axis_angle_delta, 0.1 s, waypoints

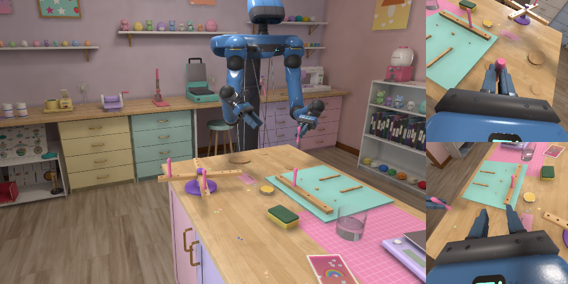R 631 -358 232, 71 39 -59, 48 -87 1, 40. L 624 -106 147, 36 -77 -53, -91 -42 1, 12. Base. Camera 1766 -1019 594, -88 34 -33, 36 93 -1

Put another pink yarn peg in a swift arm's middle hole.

right position: 0.1 -0.5 -0.2; rotation: 0.94 0.33 0.03 0.4
left position: 0.1 -0.4 0.0; rotation: 0.99 0.11 0.02 0.3; gripper: 0.0
base: 0.5 -4.6 0.0
